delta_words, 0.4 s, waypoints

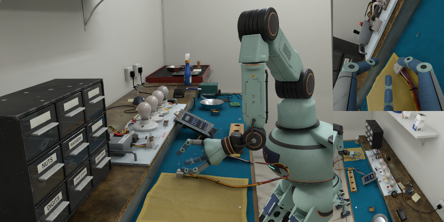R 42 463 1020, -89 40 23, 38 92 -11, 48, tips 0 -33 147, 28 16 146, -28 16 147. Base. Camera 1385, -1 27 96, 100 4 0

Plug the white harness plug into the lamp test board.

R left 7 down 29 tipaway 0 open 1t500500500i501501500m499500500 B500500500
